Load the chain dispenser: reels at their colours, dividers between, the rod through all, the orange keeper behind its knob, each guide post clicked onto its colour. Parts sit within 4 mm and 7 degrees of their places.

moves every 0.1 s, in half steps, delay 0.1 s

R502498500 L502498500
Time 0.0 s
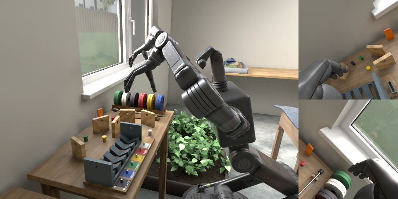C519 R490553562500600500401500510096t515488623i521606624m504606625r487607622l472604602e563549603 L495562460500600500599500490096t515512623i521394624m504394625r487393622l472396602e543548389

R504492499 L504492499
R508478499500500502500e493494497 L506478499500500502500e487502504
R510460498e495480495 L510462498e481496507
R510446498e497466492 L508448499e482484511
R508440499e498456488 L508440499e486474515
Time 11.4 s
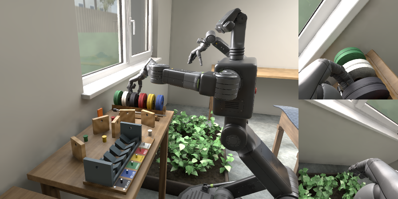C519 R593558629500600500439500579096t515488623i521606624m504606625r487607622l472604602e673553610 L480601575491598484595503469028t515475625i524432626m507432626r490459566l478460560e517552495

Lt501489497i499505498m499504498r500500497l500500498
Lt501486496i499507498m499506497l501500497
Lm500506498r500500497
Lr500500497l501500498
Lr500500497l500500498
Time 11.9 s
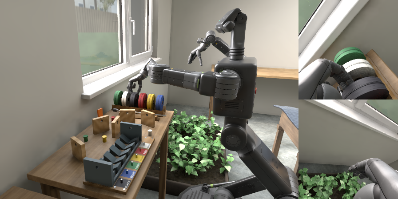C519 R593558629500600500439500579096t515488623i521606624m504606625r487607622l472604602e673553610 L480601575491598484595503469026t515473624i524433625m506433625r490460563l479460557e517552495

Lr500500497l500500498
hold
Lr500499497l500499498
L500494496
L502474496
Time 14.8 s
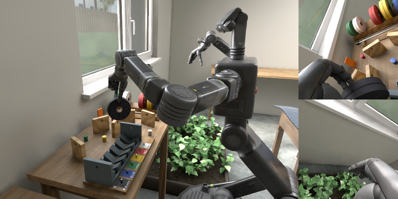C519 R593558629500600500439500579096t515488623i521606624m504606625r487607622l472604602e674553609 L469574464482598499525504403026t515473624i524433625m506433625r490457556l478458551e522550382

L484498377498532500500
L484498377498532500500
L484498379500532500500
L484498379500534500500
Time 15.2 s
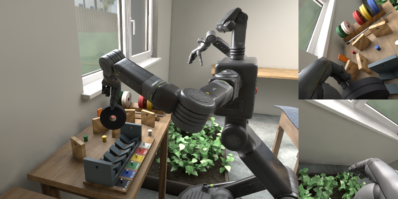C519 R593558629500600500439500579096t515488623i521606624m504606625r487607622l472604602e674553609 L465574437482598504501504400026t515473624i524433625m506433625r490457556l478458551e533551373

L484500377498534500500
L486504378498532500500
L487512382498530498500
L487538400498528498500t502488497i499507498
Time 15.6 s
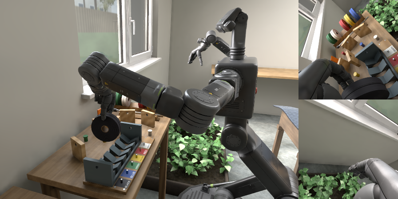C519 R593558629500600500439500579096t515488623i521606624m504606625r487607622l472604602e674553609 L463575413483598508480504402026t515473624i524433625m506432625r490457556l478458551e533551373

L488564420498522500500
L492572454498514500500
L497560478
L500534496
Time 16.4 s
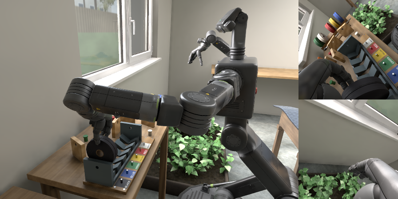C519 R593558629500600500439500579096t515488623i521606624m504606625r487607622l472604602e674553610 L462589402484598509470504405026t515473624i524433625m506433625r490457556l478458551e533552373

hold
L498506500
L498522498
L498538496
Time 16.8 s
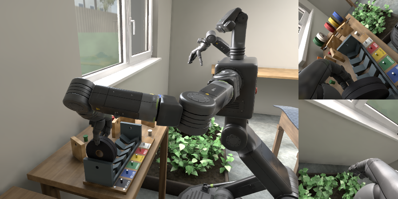C519 R593558629500600500439500579096t515488623i521606624m504606625r487607622l472604602e674553610 L461590401484598508470503405026t515473624i524433625m506433625r490457556l478458551e533552373

L498544494
L498540496
L498532498
L500520500
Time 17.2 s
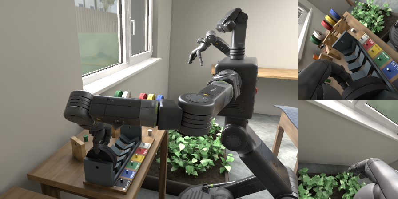C519 R593558628500600500439500579096t515488623i521606624m504606625r487607622l472604602e674553610 L461598401484598508470503405026t515473624i524433625m506433625r490457556l478458551e533553373

L500508502
hold
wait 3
L498500504
L498500506
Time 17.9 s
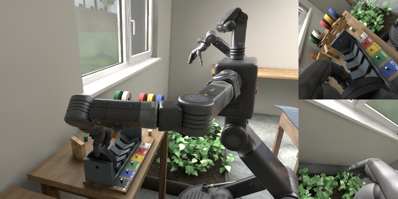C519 R593558628500600500439500579096t515488623i521606624m504606625r487607622l472604602e674553610 L461600400484598508470503405026t515473624i524433625m506433625r490457556l478458551e533553373

Lt500488497m500506498
hold
hold
Lt500493498i500504499m500504499
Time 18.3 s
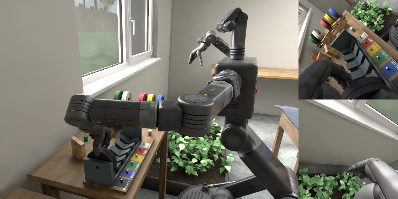C519 R593558629500600500439500579096t515488623i521606624m504606625r487607622l472604602e674553610 L461600401484598508470503405026t515473624i524433625m507433625r490457556l478458551e533553373

L500500500t500499500i500501500m500501500
Lt500501500i500499500m500499500
Lt500501500i500498500m500498500
Lt500501500i500497500m500497500
L498500502t500502500
Lm500498500
L500486504r500501502l500502504
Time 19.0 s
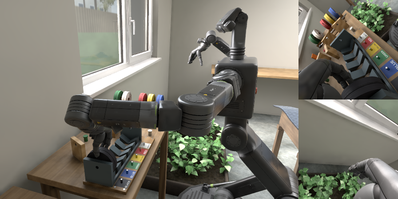C519 R593558629500600500439500579096t515488623i521606624m504606625r487607622l472604602e674553610 L461600401484598508470503405032t515476624i524430625m507430625r490457556l478458551e533553373

L500462504i500499500r500502506l500501503
L509448524500494500500t500501500r500502504l501502506
L521450559500484500500r500502506l501501504
L534466591500474498500r500501505l501501504
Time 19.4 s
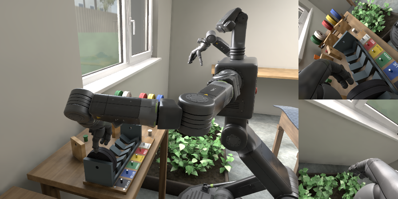C519 R593558628500600500439500579096t515488623i521606624m504606625r487607622l472604602e674553610 L461595402484598508471503404034t515477624i524429625m507429625r490459560l478460555e533553373

L543482610502470498500l500500502
L545494616502468496500r500500502
L545500618502468496500l500500501
L543502618504466498500
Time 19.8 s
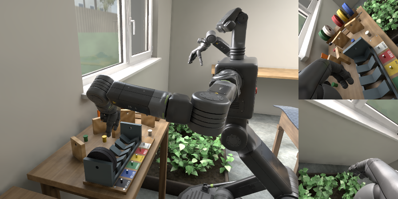C519 R593558629500600500439500579096t515488623i521606624m504606625r487607622l472604602e674553610 L469590421484599505489503401034t515478624i524429625m507429625r490460565l479461559e541550368

L546502620504466498500
L545502618504468498500
L543502618504468496500
L543502618504466496500
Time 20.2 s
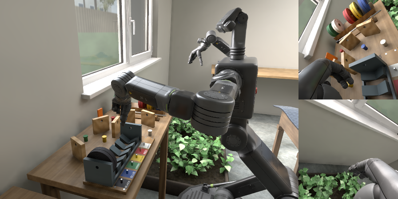C519 R593558629500600500439500579096t515488623i521606624m504606625r487607622l472604602e674553610 L478591444485599503511505401035t515478624i524429625m507429625r490460566l479461560e542550368

L543502618502466496500
L543500618502466498500
L543500618504466498500e423522558
L543500618504466498500e413520574
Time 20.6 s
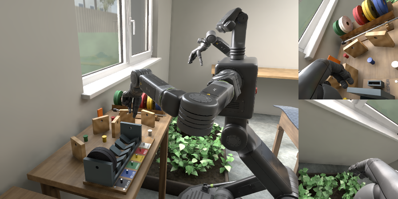C519 R593558629500600500439500579096t515488623i521606624m504606625r487607622l472604602e674553610 L486591466487599501532505405035t515478624i524429625m507429625r490460566l479461560e532553373

L543500616502468496500
L543502616502466496500
L541502616504466498500
L543500616504466498500
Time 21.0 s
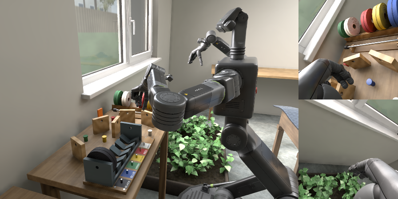C519 R593558629500600500439500579096t515488623i521606624m504606625r487607622l472604602e674553609 L495592489489599499552505415035t515478624i524429625m507429625r490460566l479461560e514558391

L543500616502466496500e427512663
L545500616502466496500e442504671
L545502616502466498500e460500674
L545502616502468498500e480502673
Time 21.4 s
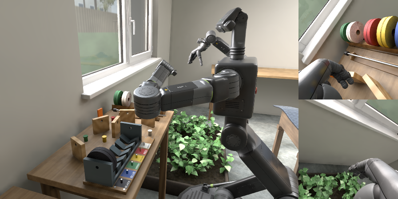C519 R593558629500600500439500579096t515488623i521606624m504606625r487607622l472604602e674553609 L504592511491600498570505428035t515478624i524429625m507429625r490460566l479461560e500561421

L545500614502468498500e498500668
L545500614502468498500e511482660
L547500614502468498500e523452653
L545500614502468498500e535428643
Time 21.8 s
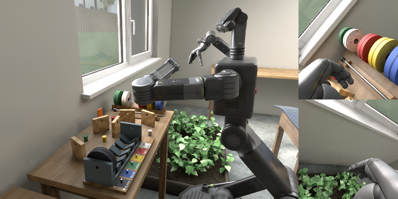C519 R593558629500600500439500579096t515488623i521606624m504606625r487607622l472604602e674553610 L513593537493600497585504448035t515478624i524429625m507429625r490460566l479461560e500558460

L545500610504468498500e546422630
L538500594504472498500e551436610
L529498573504478498500e548464586
L518498545502486498500
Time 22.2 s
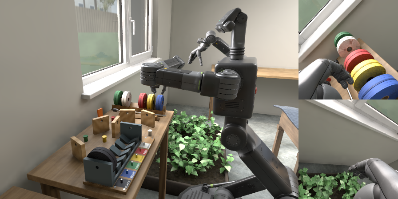C519 R593559629500600500439500579096t515488623i521606624m504606625r487607622l472604602e673553610 L522593557495600497594504466035t515478624i524429625m507429625r490460566l479461560e509546482

L507498520
hold
L500498498
hold
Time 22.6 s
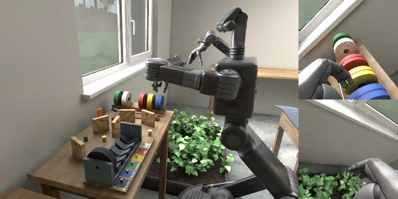C519 R593558629500600500439500579096t515488623i521606624m504606625r487607622l472604602e674553610 L523593562496600497595503470035t515478624i524429625m507429625r490460566l479461560e510546485

hold
hold
L500498496
L500498494
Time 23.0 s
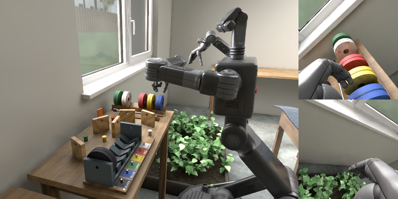C519 R593558629500600500439500579096t515488623i521606624m504606625r487607622l472604602e674553610 L523593562496600498595503470035t515478624i524429625m507429625r490460566l479461560e511546485

hold
hold
hold
L500516498
L500534498
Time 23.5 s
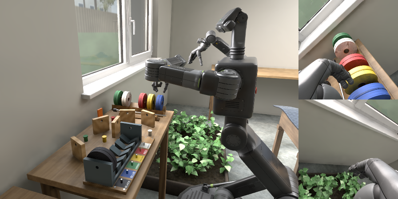C519 R593558629500600500439500579096t515488623i521606624m504606625r487607622l472604602e674553610 L523593561496600498595503470035t515478624i524429625m507429625r490460566l479461560e510546485

L500544496
L500540496
L498524498
L500510498
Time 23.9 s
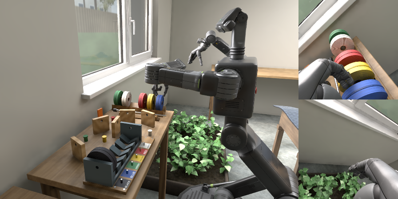C519 R593558629500600500439500579096t515488623i521606624m504606625r487607622l472604602e674553610 L523601561496600498595503470035t515478624i524429625m507429625r490460566l479461560e510551485

hold
hold
hold
Lt500495500i500505500m500505500
hold
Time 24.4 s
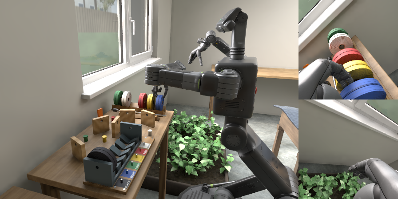C519 R593558629500600500439500579096t515488623i521606624m504606625r487607622l472604602e674553610 L523602561496600498595503470035t515478624i524429625m507429625r490460566l479461560e510551485

Li500505500m500505500
Lt500499500i500501500m500501500
Lt501494499i499502500m499502499r500500499l500500499
Lt501489497i499504499m499504498r500500497l501500497
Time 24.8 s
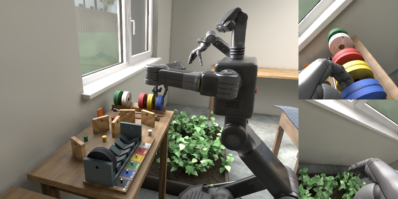C519 R593558629500600500439500579096t515488623i521606624m504606625r487607622l472604602e674553610 L523602561496600498595503470028t515475625i524432626m507432626r490460566l479461560e510551485

Lt501487497i499506499m500506498
Li500506498m500506498r500500497l501499497
Lt501488497i499507498m500507498r500500497l501500497
Li499507498r500500497l500500498
